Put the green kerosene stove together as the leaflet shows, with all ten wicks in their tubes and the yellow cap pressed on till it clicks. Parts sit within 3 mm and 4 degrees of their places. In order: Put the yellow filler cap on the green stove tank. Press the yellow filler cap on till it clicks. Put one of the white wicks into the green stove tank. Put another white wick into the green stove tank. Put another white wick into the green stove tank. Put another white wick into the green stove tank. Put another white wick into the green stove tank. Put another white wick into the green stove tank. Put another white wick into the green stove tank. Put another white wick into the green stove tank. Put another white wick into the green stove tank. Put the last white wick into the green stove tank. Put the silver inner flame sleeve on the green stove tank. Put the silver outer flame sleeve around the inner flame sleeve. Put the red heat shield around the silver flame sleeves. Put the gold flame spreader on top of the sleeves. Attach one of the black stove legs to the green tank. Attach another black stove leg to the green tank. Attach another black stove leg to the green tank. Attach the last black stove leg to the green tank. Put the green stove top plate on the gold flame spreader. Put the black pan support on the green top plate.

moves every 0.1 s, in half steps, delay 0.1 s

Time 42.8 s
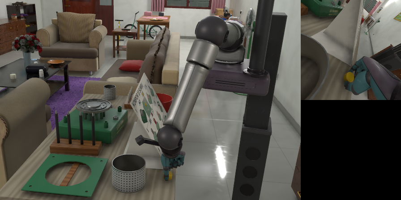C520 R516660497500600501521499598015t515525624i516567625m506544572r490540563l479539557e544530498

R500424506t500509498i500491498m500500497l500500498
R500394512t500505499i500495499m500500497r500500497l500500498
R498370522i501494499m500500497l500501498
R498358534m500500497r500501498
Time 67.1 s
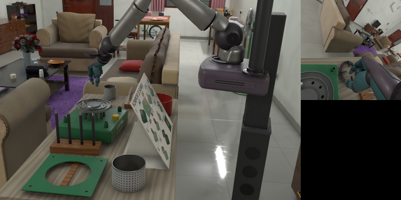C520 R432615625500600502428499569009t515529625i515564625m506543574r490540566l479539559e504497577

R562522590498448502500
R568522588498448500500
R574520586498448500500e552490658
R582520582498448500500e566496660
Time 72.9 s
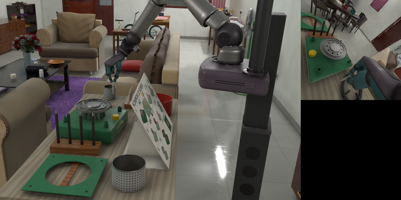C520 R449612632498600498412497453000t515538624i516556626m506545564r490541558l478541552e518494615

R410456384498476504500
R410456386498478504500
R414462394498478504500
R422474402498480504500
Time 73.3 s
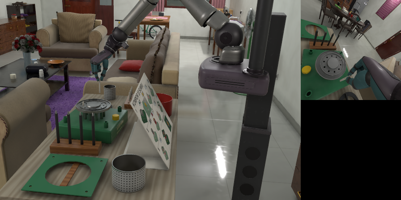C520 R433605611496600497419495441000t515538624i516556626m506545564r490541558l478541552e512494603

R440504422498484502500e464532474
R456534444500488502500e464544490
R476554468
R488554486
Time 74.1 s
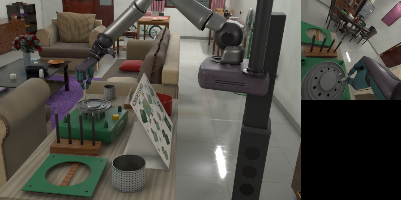C520 R423611598495600496425494434000t515538624i516556626m506545564r490541558l478541552e505502600

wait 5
R504498502
hold
hold
R502500502500500498500
R502504504500500496500
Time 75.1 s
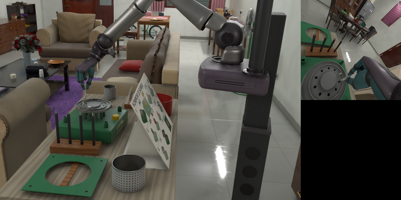C520 R423612598495600496425494434000t515538624i516556626m506545564r490541558l478541552e505502600

R502510504
R504514502502500496500
R502514502
R502512502
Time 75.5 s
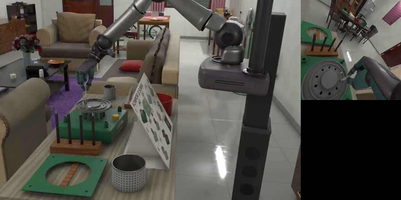C520 R423614599498600497425496434000t515538624i516556626m506545564r490541558l478541552e504504600

R502508502
hold
hold
hold
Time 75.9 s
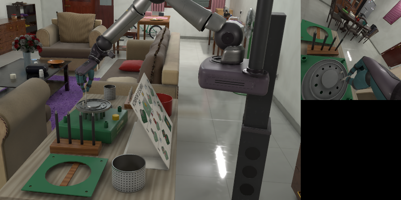C520 R423615599498600497425496434000t515538624i516556626m506545564r490541558l478541552e504505600

hold
R504512500
R504526500
R504544500
R502554500
R502552500
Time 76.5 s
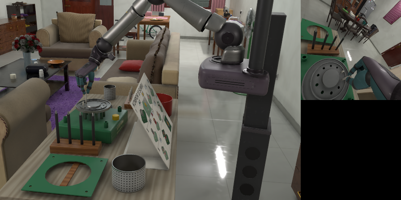C520 R423619599498600497425496434000t515538624i516556626m506545564r490541558l478541552e502508601

R502546500
R502528500
hold
hold
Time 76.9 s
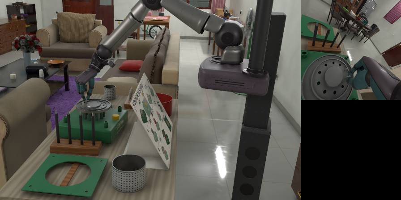C520 R423626598498600497425497434000t515538624i516556626m506545564r490541558l478541552e500512602

hold
hold
Rt501505498i501494498r500501500
Rt500502499i500498499
Rt500499500i500501500r500499500
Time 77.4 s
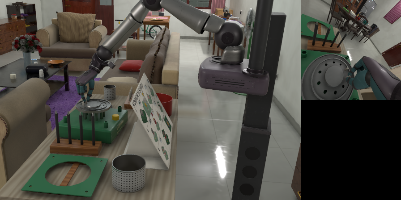C520 R423627598498600497425496434000t515538624i516556626m506545564r490542558l478541552e500512602

Rt500497500i500504500r500499500
Rt500495500i499505500
Rt500492500i499508500m500498503r500500503l500500502
Rt500494500i499506500m500498504r500500504l500500503
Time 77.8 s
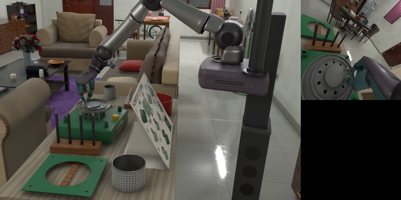C520 R423627598498600497425496434005t515533624i515561626m507544565r490541558l478541552e500512602

Rm500498505r500499503l500499504
Rm500501506r500500502l501498505
Rr500500502l501498503
Rm500501504r500500502l501499503
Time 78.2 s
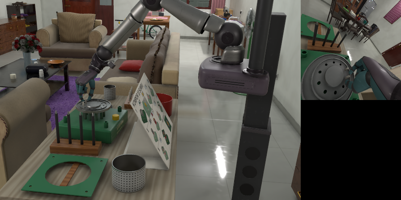C520 R423627598498600497425496434010t515529624i515565626m507543572r490541562l479539558e500512602

Rr500500502
R502496502r500500502
R502482502r500500502
R504468504e510480502
R514464518
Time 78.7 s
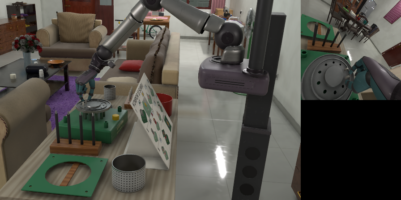C520 R423625599498600497425497434010t515529624i515565626m507543574r490541565l479539559e501511601

R526470536502498500500
R542486566r500500501
R558504592502496498500
R570514612500494498500
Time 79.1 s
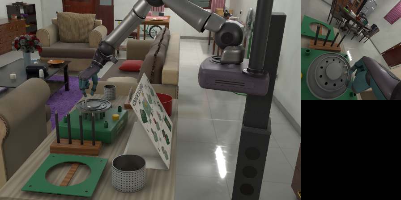C520 R426622604498600498426497433010t515529624i515565626m507543574r490540566l479539559e503508604

R576520622500494498500e526516572
R578522626500494500500
R580522626500494500500
R580524626500494500500
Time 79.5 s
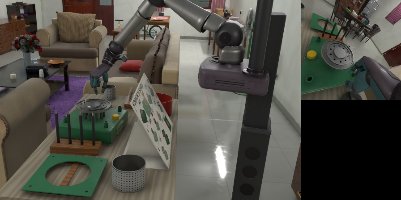C520 R437625623499600498428498431010t515529624i515565626m507543574r490540566l479539559e507509614

R580524626502494498500
R580524626502494498500e528538568
R580524628502492498500e532542568
R580524626e536546570
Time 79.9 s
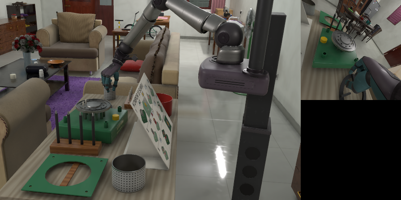C520 R449629643499600499430499429010t515529624i515565626m507543574r490540566l479539559e511513624

R580524626500494498500
R580524624500494498500
R578524620502494498500
R568522606502494500500
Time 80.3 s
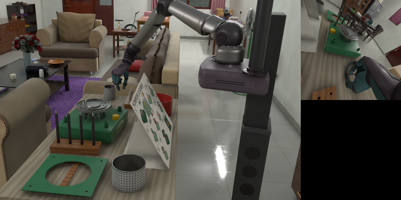C520 R460633663500600499433499426010t515529624i515565626m507543574r490540566l479539559e516521634

R556522586
R538528556
R522532532500498500500
R512526514
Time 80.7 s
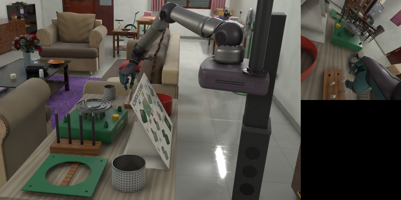C520 R468637676500600499434499425010t515529624i515565626m507543574r490540566l479539559e520529641

R504516504
hold
hold
hold
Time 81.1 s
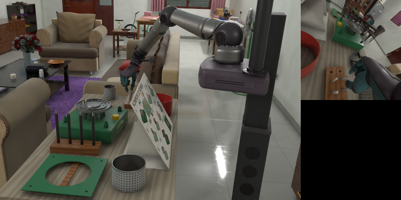C520 R469640678500600499435500424010t515529624i515565626m507543574r490540566l479539559e521534643

hold
hold
hold
R500498494
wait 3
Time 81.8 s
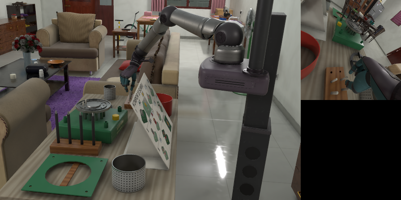C520 R469640677500600499435500424010t515529624i515565626m507543574r490540566l479539559e521533643

hold
R500506498t500505500i500494500
R500516496502500500500
R500524496i501494500
R500524496t500504500i501494500e502520506
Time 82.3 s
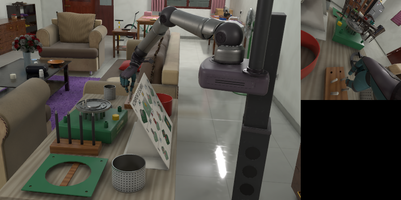C520 R469641677500600500435500424003t515533624i516559626m507543574r490540566l479539559e520535643

R502516498t500504500i501494500
R502508498t500504500i501494500
Rt500501500
Rt501504499i501494498m500500499r500500499
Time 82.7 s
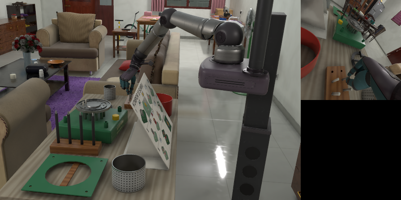C520 R469643677500600500435500424000t515536625i516555627m507543574r490540566l479539559e521536643

Rt501507497i501492496m500500497r500500497l500500497
hold
Rt501510497i501492497m500500497r500500497
Rt501509498i501492498m500500497r500500497l501501498
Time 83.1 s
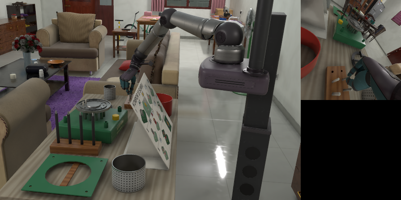C520 R469644677500600500435500424000t515537624i516554625m507543571r491540563l479539557e521536643

R502496498t501508498m500500497l501501498
R502482498i501490497m500500497r499500497l500501498
R502464498
R500440496m500500497r500501497l500500498
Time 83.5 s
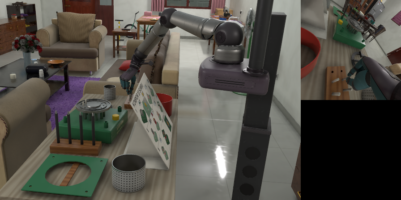C520 R469643677500600500435500424000t515537624i516554626m507543568r490540560l479540554e521536643

R496420490500498500500
R484406466500492500500
R470402438500486500500m500501499r499501499l500501499
R456414408498480500500e478422448
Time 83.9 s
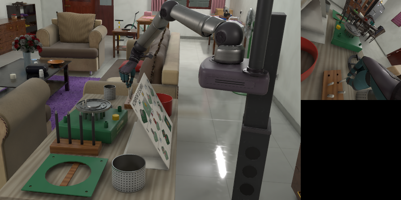C520 R467629673500600500437500423000t515537624i516554626m507544565r490541558l479540553e520523639

R446428386498476500500e470434442
R440444374496472500500e470448440
R436452368496472500500e466458438
R434458366496470500500e466466436
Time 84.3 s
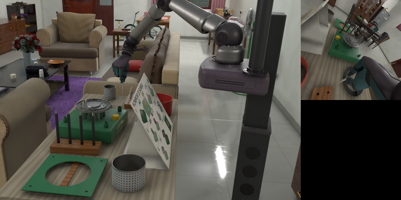C520 R459620658500600499446499416000t515537624i516554626m507544565r490542557l478541552e517515632

R434460364496470502500e466472436
R434460364498470502500e466476436
R436460364498470502500
R436458366498470502500
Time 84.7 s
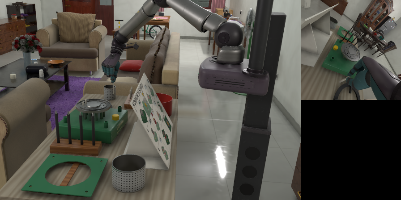C520 R448613634500600498462498407000t515537624i516554626m507544565r490542557l478541552e510509620

R436460366496470502500
R434460366496472502500
R434460366496472500500
R434460366498470500500e468512440
